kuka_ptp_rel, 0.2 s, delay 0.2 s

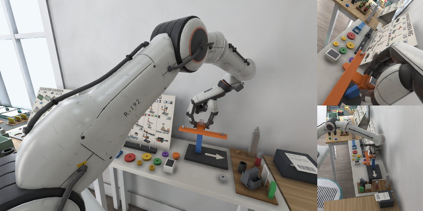R joints 7 48 57 -6 115 -158, 685 37 182, -1 0 -100, -34 94 0, 34, tips 22 38 176, 34 94 178, 9 93 178, -14 61 80, -31 60 72. Torso joints 472. Camera 74 -211 481, 72 62 -31, 65 -76 1

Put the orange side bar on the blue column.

PTP_REL {A1 -0.01, A2 0.08, A3 0.22, A4 0.19, A5 -0.38, A6 0.04}
GRIP(19.8)
